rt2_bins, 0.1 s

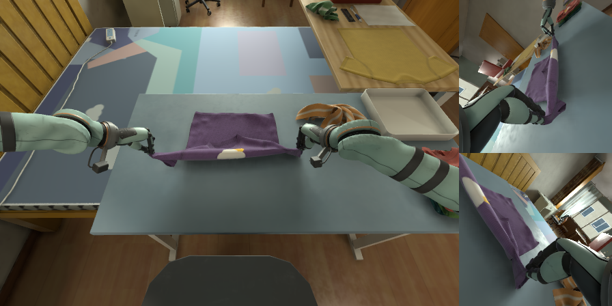R 482 -213 871, 10 3 -99, 94 33 11, 0, tips 12 33 105, 18 41 105, 3 38 105. L 458 232 880, 7 -8 -99, -65 76 -11, 0, tips 11 -36 105, 19 -43 106, 1 -42 106. Base. Head 0 50. Camera 126 0 1371, 55 0 -83, 0 -100 0

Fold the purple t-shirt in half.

0 120 128 122 127 130 128 255 128 128 128 128 128 128 128 128 128 120 128 120 130 129 126 255 128 130 128 128 127 128 128 128 128 128 128 128 128 128
